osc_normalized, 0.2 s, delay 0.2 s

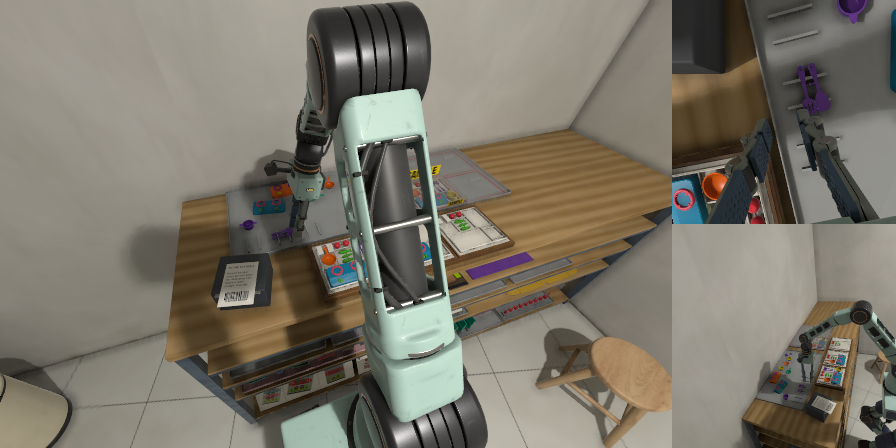R 533 40 74, -2 25 -97, 100 3 -1, 32. Base. Camera -3 108 603, 67 -23 -70, -33 -94 0

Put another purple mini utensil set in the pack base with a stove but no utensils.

[0.046, 0.048, -0.025, 0.020, 0.000, -0.005, 0.54, 0.000, 0.000, 0.000]
